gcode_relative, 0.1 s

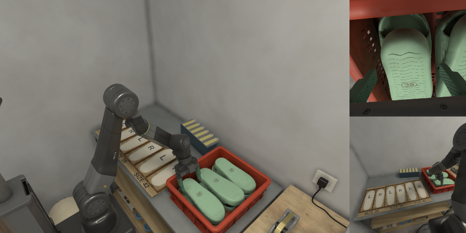R 485 -144 133, 0 -34 -94, 100 0 0, 99. Base. Camera -20 -688 1034, 51 65 -56, 78 -63 -3

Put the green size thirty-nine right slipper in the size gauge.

G91 G1 X-0.2 Y-1.0 Z-5.7
